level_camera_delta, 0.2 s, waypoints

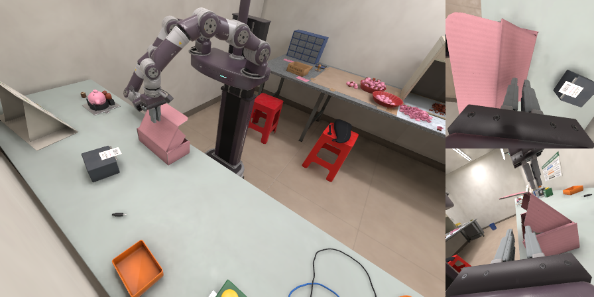R -307 618 970, 74 2 -67, -66 21 -72, 24. L -242 545 787, -1 100 -1, -66 -1 -75, 13. Base. Camera 739, 8 66 75, 99 -12 0

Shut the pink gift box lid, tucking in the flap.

R487505496493499514500 L491477538501500500526 B500500500
